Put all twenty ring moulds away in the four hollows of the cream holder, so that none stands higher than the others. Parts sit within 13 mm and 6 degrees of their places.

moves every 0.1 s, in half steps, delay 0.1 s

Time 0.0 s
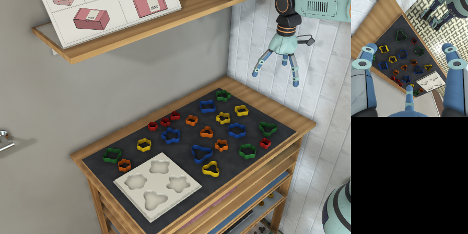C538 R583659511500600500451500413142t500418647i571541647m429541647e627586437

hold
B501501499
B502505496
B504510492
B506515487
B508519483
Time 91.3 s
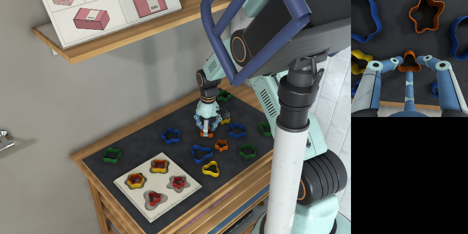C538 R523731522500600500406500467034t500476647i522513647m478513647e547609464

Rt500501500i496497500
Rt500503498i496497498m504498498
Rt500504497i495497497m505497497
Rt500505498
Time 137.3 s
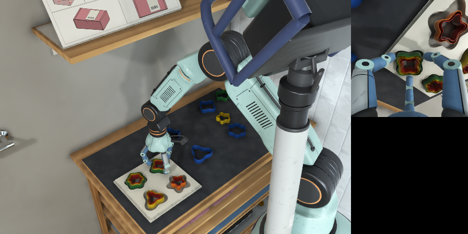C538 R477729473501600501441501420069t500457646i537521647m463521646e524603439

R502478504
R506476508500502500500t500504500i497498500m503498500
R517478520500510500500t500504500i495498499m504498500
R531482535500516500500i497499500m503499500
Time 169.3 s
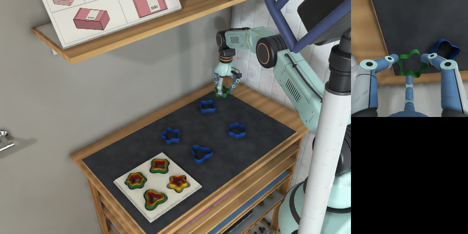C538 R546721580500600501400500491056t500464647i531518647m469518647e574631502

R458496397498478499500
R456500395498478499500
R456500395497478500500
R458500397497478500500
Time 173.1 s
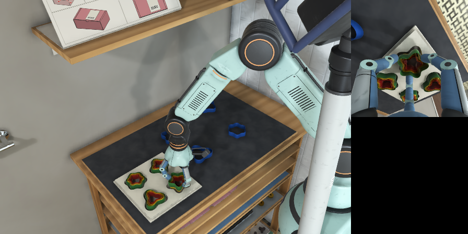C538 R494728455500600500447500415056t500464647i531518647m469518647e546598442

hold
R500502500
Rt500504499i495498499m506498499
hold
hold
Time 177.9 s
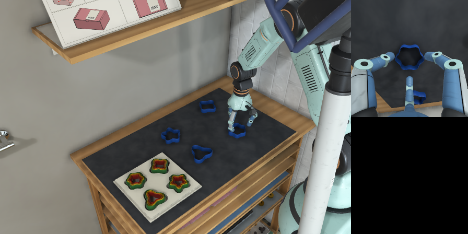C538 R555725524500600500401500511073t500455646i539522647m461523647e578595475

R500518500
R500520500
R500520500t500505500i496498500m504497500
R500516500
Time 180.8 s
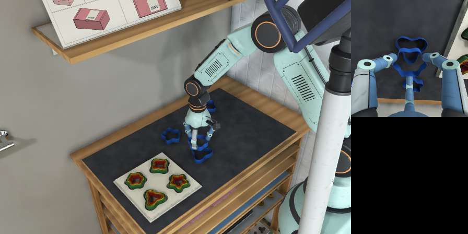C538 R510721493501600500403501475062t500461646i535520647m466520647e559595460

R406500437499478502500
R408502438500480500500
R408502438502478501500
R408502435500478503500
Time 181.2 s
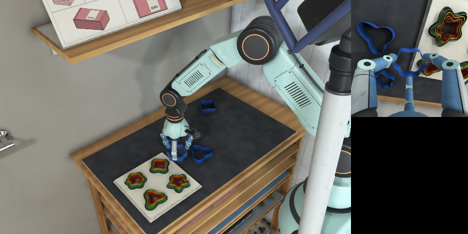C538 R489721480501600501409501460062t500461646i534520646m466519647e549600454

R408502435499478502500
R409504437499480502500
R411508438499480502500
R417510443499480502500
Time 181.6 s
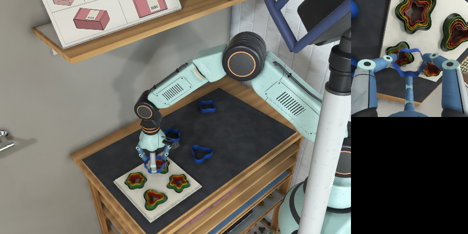C538 R469721466501600501416501446062t500461646i534520646m466519647e538608447

R432510454499484502500
R448510465499488502500
R470506479i496497499m505498499
R487504491502496501500
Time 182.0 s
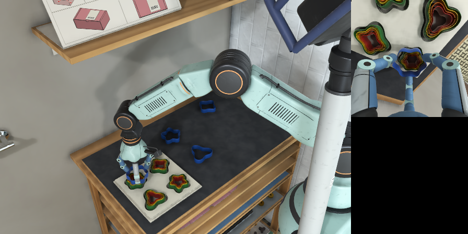C538 R456723457501600500423501437062t500461646i534520646m466519647e529617442

R495502496
R498502499
R500500500499500502500
hold
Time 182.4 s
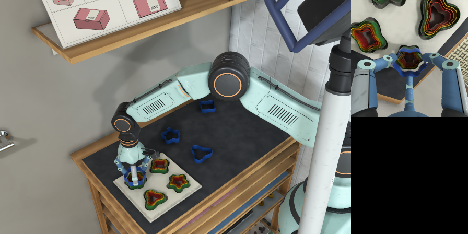C538 R455724456500600501423501436062t500461646i534520646m466519647e528619441

hold
hold
R499502502
R500502503
R500504503
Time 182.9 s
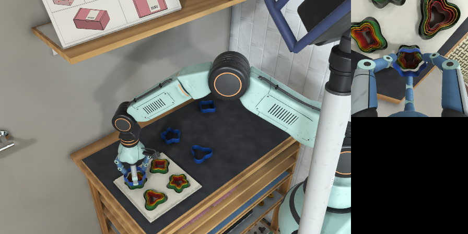C538 R455724456500600500423500436062t500461646i534520646m466519647e529619441

R499504502500502500500
R499510502
R500512500
R500514500
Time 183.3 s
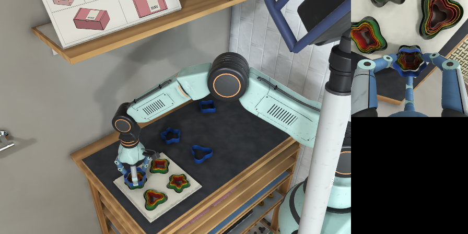C538 R455725457500600500423500436062t500461646i534520646m466519647e528620442

R500514500
R500514500
R500514500
R500510500
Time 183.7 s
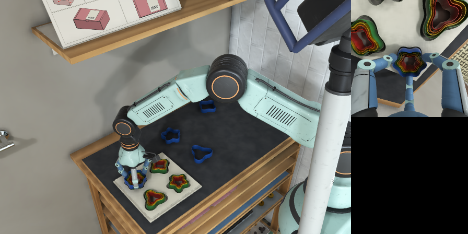C538 R455728457500600500423500436062t500461646i534520646m466519647e527621442

R500508500
hold
R500502500
hold
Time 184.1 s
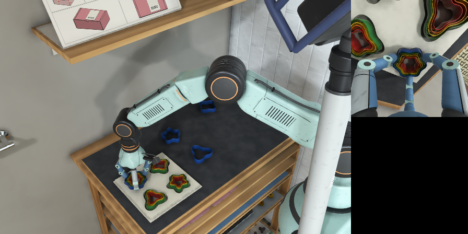C538 R455730457500600500423500436063t500461646i535520647m466519647e527622442

hold
hold
Rt500502500i498498500m502499500
Rt500501500i499500500m500500501
Rt500498500i502501500m498501500
Rt500496500i503502500m497502500
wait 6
R500496500
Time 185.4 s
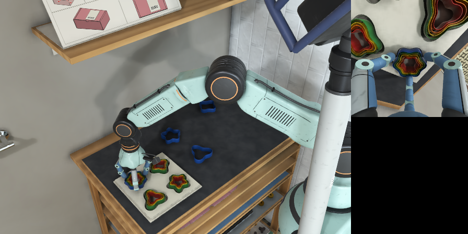C538 R455730457500600500423500436070t500457646i537522647m463521647e527622442

R500492500
R500486500
R502480501
R503476503
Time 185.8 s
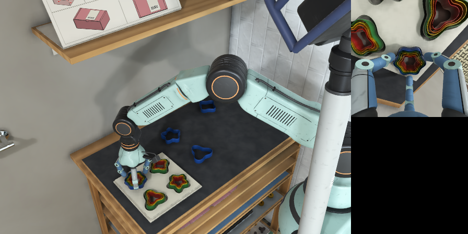C538 R455728457500600500423500436070t500457646i537522647m463521647e527621442

R505476510t500494500i505503500m495503500
R515478526t500493500i506503500m494504500
R527482542501502498500
R540486564
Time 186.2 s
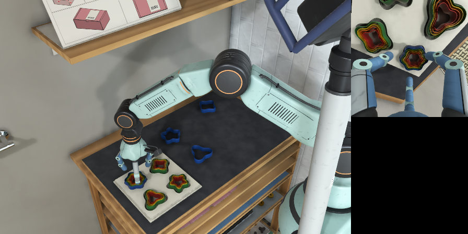C538 R457723461500600500423500436080t500452647i542524647m458524647e530618443

R551492579500502500500
R557496590
R562498594498502499500
R560500595
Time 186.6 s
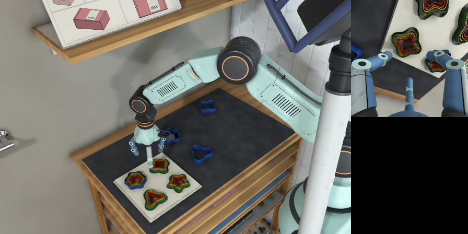C538 R468721478500600500422500438083t500450646i543525647m457525647e536613451

R559500594501502498500
R560500592
R560498595500502500500
R560498595500502500500
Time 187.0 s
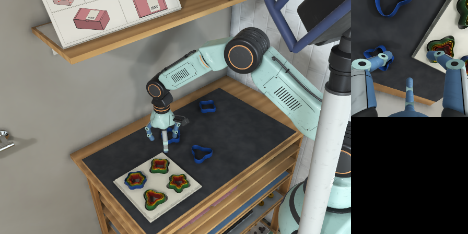C538 R482721498500600500421500438083t500450646i543525647m457525647e542611460

R560500595
R559500594501502498500
R559500594
R560500595501502498500
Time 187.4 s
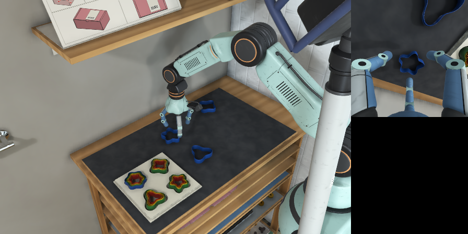C538 R495721519500600500420500440083t500450646i543525647m457525647e549611470

R560500592
R562500594500502500500
R560500595502504501500
R560502595
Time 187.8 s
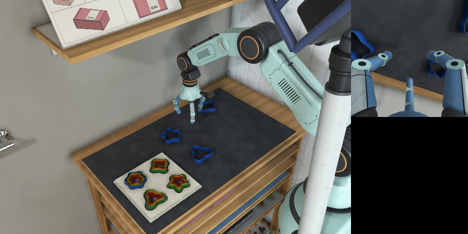C538 R508721539500600499419500441083t500450646i543525647m457525647e555615480

R559502594501502498500
R557506590
R554510584
R546510569502502501500
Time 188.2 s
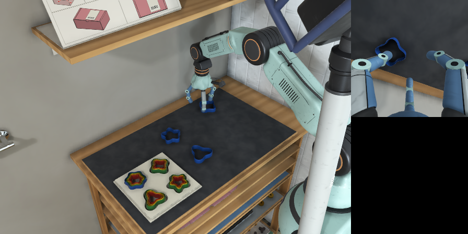C538 R521721559501600499419500442083t500450646i543525647m457525647e561623491

R533508553
R519506530
R508506515501500498500
hold
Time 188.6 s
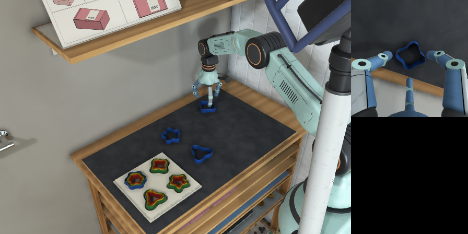C538 R527723569500600500418500443083t500450646i543525647m457525647e565630497

hold
hold
hold
R500500500
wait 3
R500502500
R500506500
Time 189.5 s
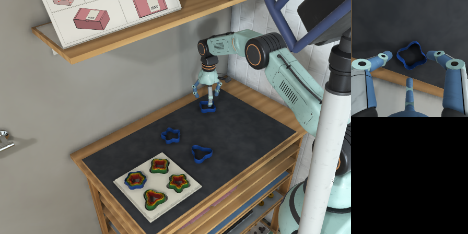C538 R527723569501600500418501443083t500450646i543525647m457525647e565631497

R499508502499500502500
R499512502
R500516500
R498518499
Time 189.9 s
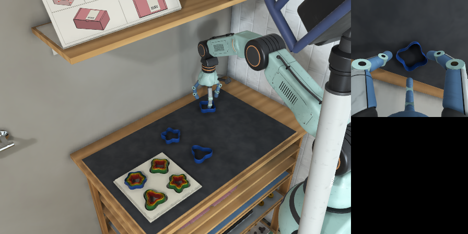C538 R527726569500600500418500442083t500450646i543525647m457525647e565632498

R498518499
R500518500
R500516500t500505500i496498500m504497500
R500512500
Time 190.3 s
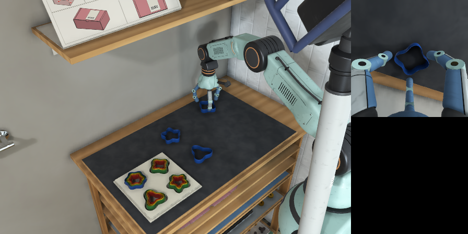C538 R527730569500600500418500443083t500450646i543525647m457525647e564634498

R500510500t500505500i496498500
Rt500505500i496498500m504498500
Rt500505500i496498500m505498500
R500500500t500505500i496498500m505498500
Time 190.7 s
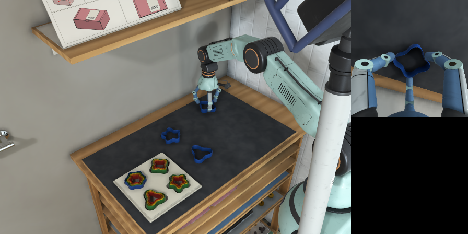C538 R527731569500600500418500443072t500457647i539522647m461522647e564635499

Rt500501500i498499500m502499500
Rt500503499i494497499m505496499
hold
Rt500504499
Rm505497499
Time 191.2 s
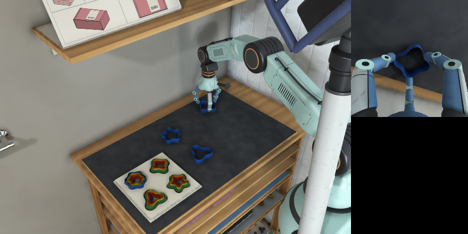C538 R527731569500600500418500443070t500458646i537522647m462521647e564635499

hold
R500496500
R500490500
R500482500
R500476500
R498470499
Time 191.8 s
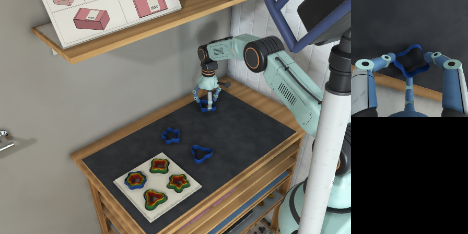C538 R527729569500600500418500443070t500458646i537522647m462521647e564634498

R495468493
R487470478
R479474460500502500500
R466480439500504500500
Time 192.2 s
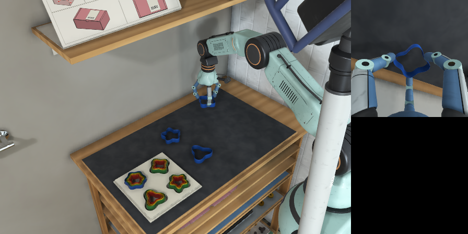C538 R526723567500600500418500443070t500458646i537522647m462521647e564629496

R459488422500506500500
R451494410500506500500
R448498404500506500500i496497499m505498499
R447498403498506499500
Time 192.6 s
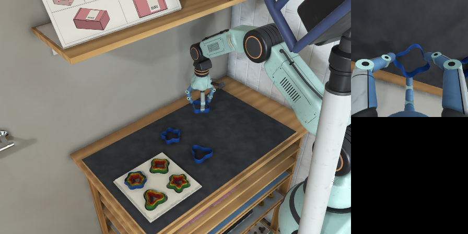C538 R517720551500600500416500446070t500458646i537522647m462521647e561618487

R448498404498506499500
R449500403499506502500
R449500403499506502500
R447500403
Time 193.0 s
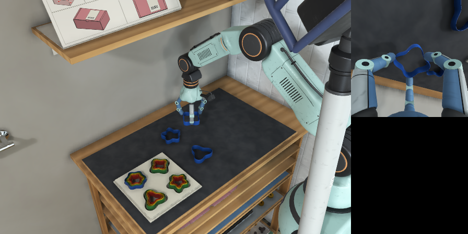C538 R506720530500600500414500450070t500458646i538521646m463522647e555611477

R447500403498504499500
R448500404500506500500
R448500404500506500500
R448502404499506502500
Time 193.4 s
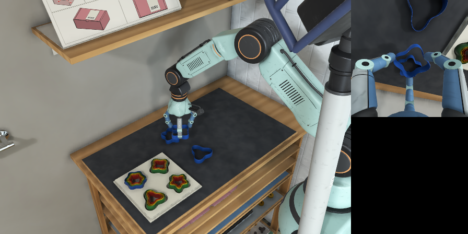C538 R494720509500600501412501453070t500458646i538521646m463522647e550607466

R448504404499506502500
R448508407498506499500
R452510413498506499500
R461512429
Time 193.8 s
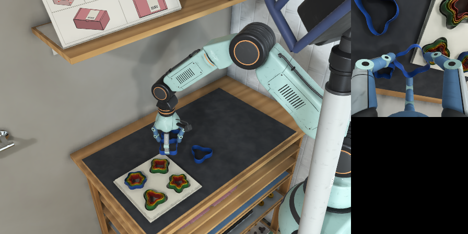C538 R483721488500600501410501457070t500458646i538521646m463522647e544607457

R472512447499502502500
R484508467499502502500
R492506485
R498504496
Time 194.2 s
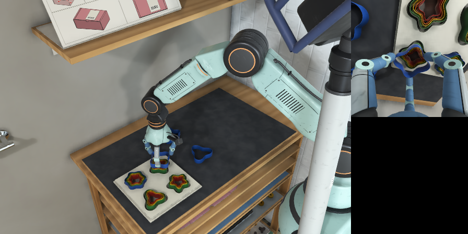C538 R476723476500600500409500459070t500458646i538521646m463522647e540608451

hold
hold
Rm504496499
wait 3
R498500499500502500500
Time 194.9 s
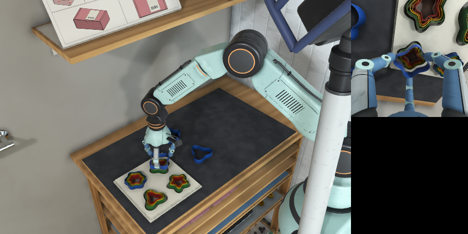C538 R476724476500600500409500460070t500458646i538521646m462521647e540608451

R498504499
R500506500
R500510500
R500512500
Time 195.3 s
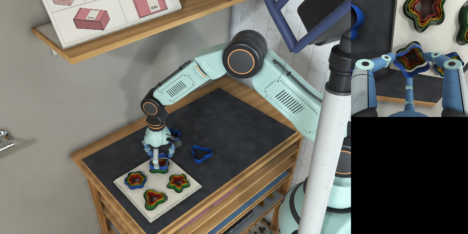C538 R476724476500600500408500460070t500458646i538521646m462521647e539609451

R500514500
R500514500
R500514500
R500512500
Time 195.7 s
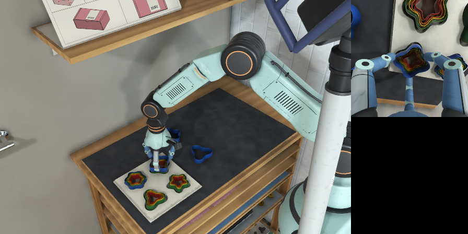C538 R476727476500600500408500460070t500458646i538521646m462521647e538610452

R500510500
R500508500
hold
R500502500
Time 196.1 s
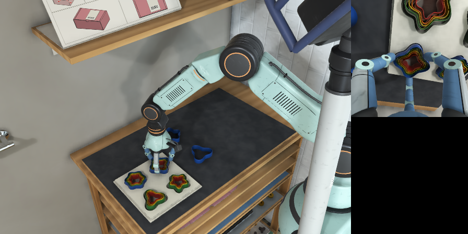C538 R476729476500600500408500460070t500458646i538521646m462521647e537611452

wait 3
Rt500502500i498499500m502499500
Rt500500501i499500500m500500501
Rt500498500i502501500m498501500
Rt500497500i503502500m497502500
hold
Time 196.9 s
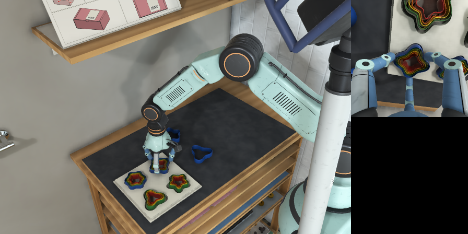C538 R476730476500600500408500460072t500456647i538522646m461522647e537612452

Rt500498500i502501500
hold
Rt500499500
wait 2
R500496500
R500492500
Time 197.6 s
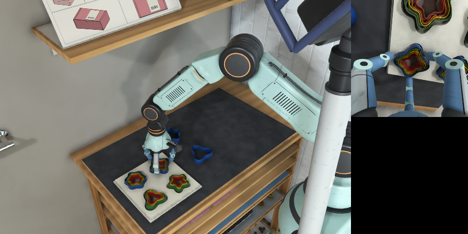C538 R476730476500600500408500460078t500453647i541523646m459523647e537612452

R500486500
R500482500
R500478503
R502476510m501500500
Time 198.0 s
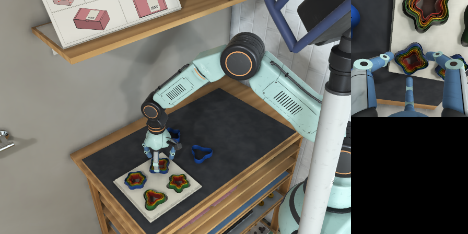C538 R476727476500600500408500460078t500453647i541523646m459523647e538610452

R507478525
R511482542500496500500
R519488564500494500500
R523494584500492500500
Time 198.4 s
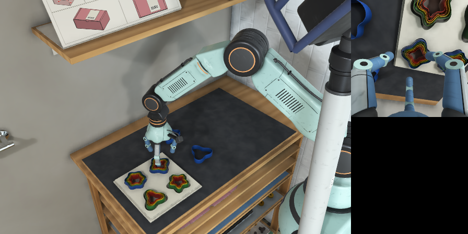C538 R477722481500600500409500459077t500453647i541523646m459523647e541608454

R525500596500492500500
R528504602500492500500
R529506597501492498500
R528508593501492498500
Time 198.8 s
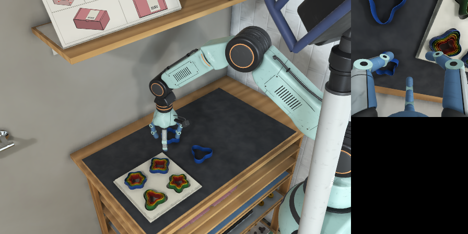C538 R483722500500600499411500454077t500453647i541523646m459523647e544611463

R521510577500492500500
R515510558500494500500
R511508533
R505504515
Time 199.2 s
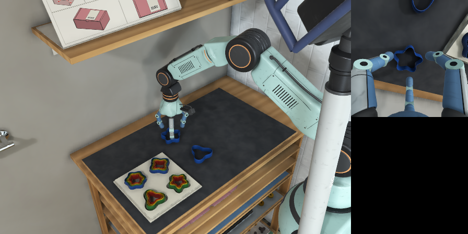C538 R488724517500600499414500449077t500453647i541523646m460523647e545617472

hold
R499500502
hold
hold
hold
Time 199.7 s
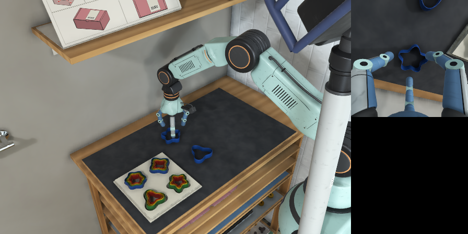C538 R488724519501600499414500449077t500453647i541523646m460523647e545618473

R498500499502498501500
R497502500
R497506500502498501500
R500512500
R500516500
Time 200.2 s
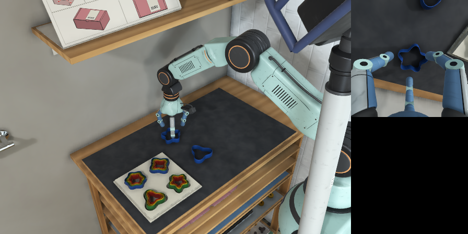C538 R488725519500600500415500448077t500453647i541523646m460523647e545618472

R500518500
R500520500
R500520500t500505500i496498500m504498500
R500516500
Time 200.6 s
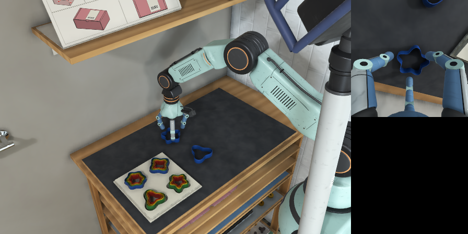C538 R488729519500600501415500448077t500453647i541523646m460523647e544619473

R500512500t500505500i496498500m505497500
R500508500t500505500i496498500m505497500
Rt500505500i496498500m505497500
Rt500505500i496498500m505497500
